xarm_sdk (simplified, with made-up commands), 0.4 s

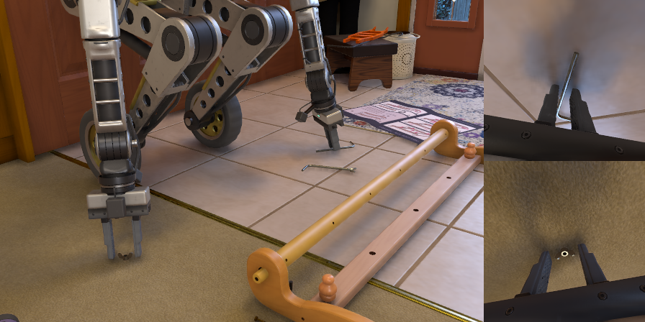R 225 -365 17, 18 -14 -97, 68 73 2, 40. L 213 386 17, 15 24 -96, -86 52 0, 18. Camera 962 -801 535, -64 67 -38, 73 68 -3
right.set_servo_cartesian([225.1, -365.0, 17.3, 178.8, 13.5, 136.9])
right.set_gripper_position(310)
left.set_servo_cartesian([212.9, 385.6, 17.3, 180.0, 16.3, -121.2])
left.set_gripper_position(137)

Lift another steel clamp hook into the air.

right.set_servo_cartesian([232.5, -362.8, 43.7, 176.7, 12.7, 134.9])
left.set_servo_cartesian([212.9, 383.1, 34.3, 177.4, 15.5, -131.6])
